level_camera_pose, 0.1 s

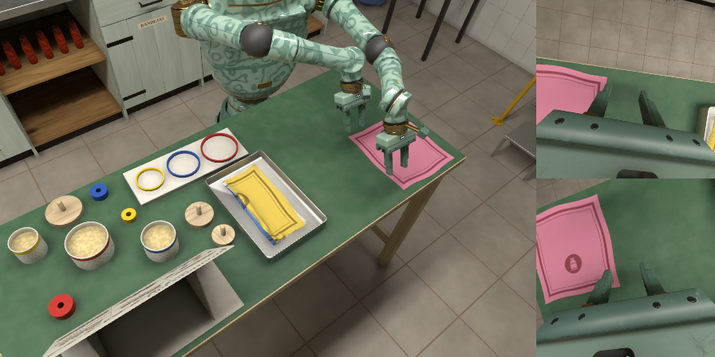R 325 949 945, 22 91 -35, -85 0 -53, 48. L 429 949 778, 22 90 -36, -85 0 -53, 48. Base. Camera 1905, 4 80 60, 100 -5 0
R581737486522591465415500447048 L607737445522590464415500447048 B500500500

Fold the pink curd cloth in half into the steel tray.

B490542505
